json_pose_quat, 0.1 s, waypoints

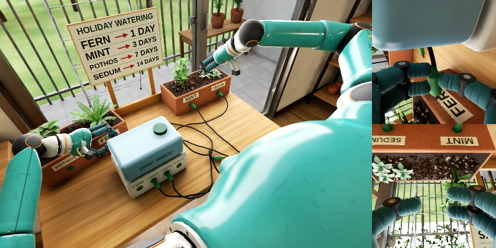R 566 -247 216, 67 6 -74, -9 100 0, 26, tips 0 -22 129, 12 21 131, -12 21 130. L 538 180 99, 16 -83 -54, -10 53 -84, 6, tips 0 13 129, 12 -11 131, -12 -11 130. Base. Camera 6 221 616, 61 -38 -70, -55 -83 -2
{"right": {"position": [0.566, -0.247, 0.216], "rotation": [0.359, -0.039, 0.932, 0.017], "gripper": 0.026, "thumb": [0.000, -0.022, 0.129], "index": [0.012, 0.021, 0.131], "middle": [-0.012, 0.021, 0.130]}, "left": {"position": [0.538, 0.180, 0.099], "rotation": [0.045, -0.083, 0.873, -0.478], "gripper": 0.006, "thumb": [0.000, 0.013, 0.129], "index": [0.012, -0.011, 0.131], "middle": [-0.012, -0.011, 0.130]}, "base": [0.000, 0.000, 0.000]}

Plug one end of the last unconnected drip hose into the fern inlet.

{"right": {"rotation": [0.359, -0.045, 0.932, 0.018], "gripper": 0.027, "thumb": [0.000, -0.023, 0.129], "index": [0.012, 0.022, 0.131]}, "left": {"position": [0.536, 0.182, 0.084], "rotation": [0.045, -0.085, 0.866, -0.490], "gripper": 0.000, "thumb": [0.000, -0.003, 0.118], "index": [0.012, 0.002, 0.123], "middle": [-0.012, 0.003, 0.123]}}
